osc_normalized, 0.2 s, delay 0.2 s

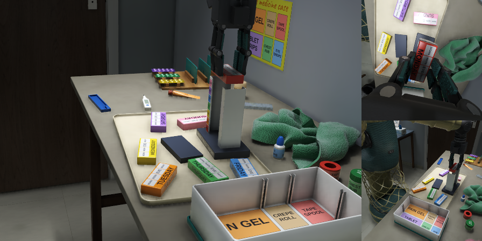R 786 62 197, 0 0 -100, 99 12 0, 39. Camera 556 -831 419, 14 92 -36, 99 -13 5

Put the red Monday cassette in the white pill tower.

[-0.001, 0.004, -0.047, 0.000, 0.000, 0.000, 0.36]
